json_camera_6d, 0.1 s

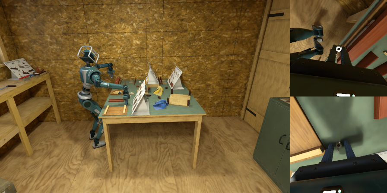R -223 92 1941, 2 93 37, 8 -37 92, 34. L -546 -309 2625, 2 92 38, 91 -18 39, 16. Base. Camera 839, -2 -92 -38
{"right": {"position": [-0.223, 0.092, 1.941], "rotation": [-0.996, -0.009, 0.086, 0.083, -0.372, 0.925], "gripper": 0.034}, "left": {"position": [-0.546, -0.309, 2.625], "rotation": [-0.424, -0.338, 0.840, 0.905, -0.177, 0.386], "gripper": 0.016}, "base": [0.000, 0.000, 0.000]}

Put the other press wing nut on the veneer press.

{"right": {"position": [-0.223, 0.092, 1.941], "rotation": [-0.996, -0.008, 0.087, 0.083, -0.372, 0.925], "gripper": 0.000}, "left": {"position": [-0.546, -0.309, 2.625], "rotation": [-0.424, -0.338, 0.840, 0.905, -0.177, 0.386], "gripper": 0.000}, "base": [0.000, 0.000, 0.000]}
